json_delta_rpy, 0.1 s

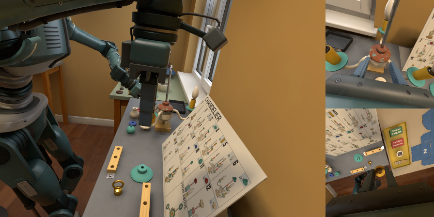R 368 -464 345, -1 0 -100, -32 -95 0, 29. L 510 38 151, 81 -20 -56, -24 -97 -1, 56. Base. Camera 307 -727 483, 29 86 -42, 96 -26 12

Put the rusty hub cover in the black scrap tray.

{"right": {"grip": 0.00}, "left": {"position": {"x": 14.0, "y": -3.7, "z": -0.2}}}
